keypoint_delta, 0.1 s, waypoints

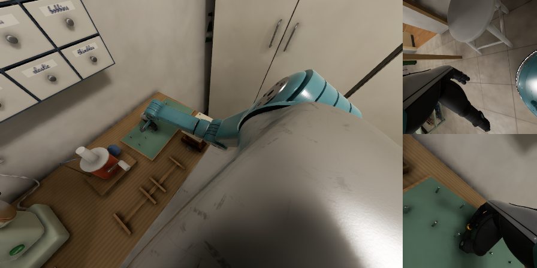R -275 597 446, 0 100 0, -74 0 67, 12, tips 17 28 106, 18 66 108, 6 43 74. L -203 752 -303, 58 77 -27, 81 -51 28, 96, tips 15 12 123, 21 -106 124, 4 -106 125. Base. Camera 1363, 0 83 56, 100 0 0

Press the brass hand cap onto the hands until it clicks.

R500500499497500505503500499t501505500i501494500m500501500 L500500500500500499500500501 B500500500
